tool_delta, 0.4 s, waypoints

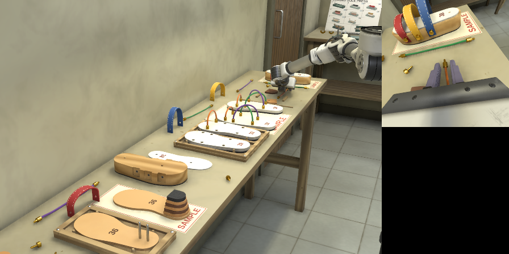R 482 644 2141, 38 53 76, 89 1 -45, 24. Base. Camera 659, 0 37 93, 100 0 0

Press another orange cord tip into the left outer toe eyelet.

R500499501500500501476 B500500500
